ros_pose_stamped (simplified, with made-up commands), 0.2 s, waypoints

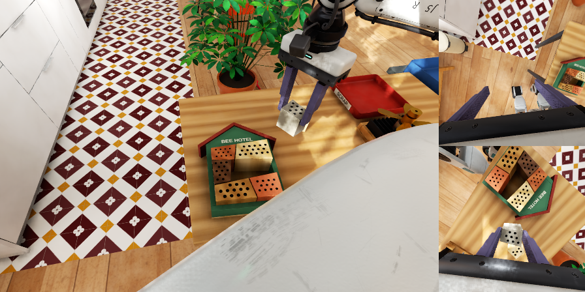R 350 -406 910, 0 -1 -100, 100 9 0, 57. L 461 158 1112, 0 0 -100, 0 -100 0, 128. Base. Head -34 52. Camera 132 -42 1268, 51 -34 -79, -56 -83 0
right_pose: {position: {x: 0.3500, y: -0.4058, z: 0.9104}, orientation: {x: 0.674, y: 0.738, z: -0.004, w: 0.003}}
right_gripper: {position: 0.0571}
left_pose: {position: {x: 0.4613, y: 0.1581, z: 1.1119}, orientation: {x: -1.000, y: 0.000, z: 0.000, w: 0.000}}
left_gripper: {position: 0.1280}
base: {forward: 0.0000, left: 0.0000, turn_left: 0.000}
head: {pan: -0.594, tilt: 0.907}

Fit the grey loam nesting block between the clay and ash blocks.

right_pose: {position: {x: 0.3291, y: -0.3494, z: 0.9108}, orientation: {x: 0.482, y: 0.876, z: 0.001, w: -0.001}}
right_gripper: {position: 0.0472}
left_pose: {position: {x: 0.4612, y: 0.1582, z: 1.1119}, orientation: {x: -1.000, y: 0.000, z: 0.000, w: 0.000}}
